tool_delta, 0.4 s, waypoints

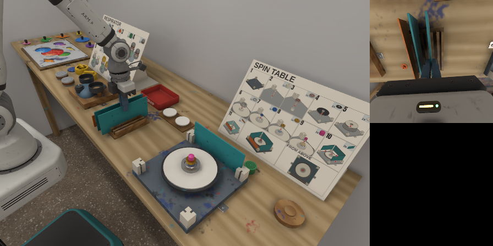R -211 504 742, -1 100 -1, 68 0 -73, 4. Base. Camera 1443, 2 61 79, 100 -4 0

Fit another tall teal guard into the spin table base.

R500500483500500500496 B500500500
